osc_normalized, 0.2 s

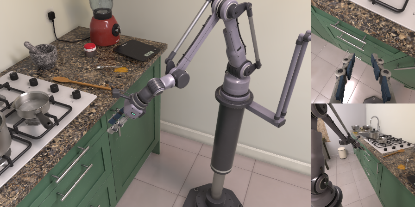R 563 -118 170, 53 -43 -73, -57 -82 7, 39. Camera 980 680 929, -49 -63 -60, -79 62 0

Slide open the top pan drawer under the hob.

[0.184, 0.026, -0.113, -0.222, 0.122, 0.279, 0.33]
